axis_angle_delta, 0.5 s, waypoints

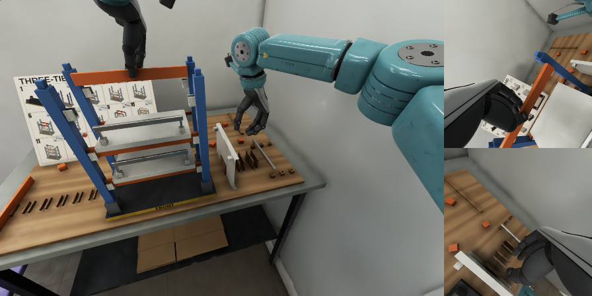R 630 -217 986, 0 45 -89, 0 -89 -45, 27, tips 15 25 124, 21 68 125, 5 68 125. L 631 49 1172, 3 29 -96, -99 15 1, 2, tips 19 -39 122, 23 -57 124, 7 -55 122. Base. Head -16 38. Camera 192 -24 1279, 76 -22 -61, -27 -96 0

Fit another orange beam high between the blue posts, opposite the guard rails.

right position: 0.0 0.0 0.0; gripper: 2.8; thumb: 0.0 0.0 0.0; middle: 0.0 0.0 0.0
left position: 1.4 -0.5 -0.3; rotation: -0.05 -0.01 -1.00 4.6; gripper: 0.0; thumb: 0.1 -2.0 -0.9; index: -0.1 1.0 -0.4; middle: -0.2 0.9 -0.4
base: 0.0 0.0 0.0
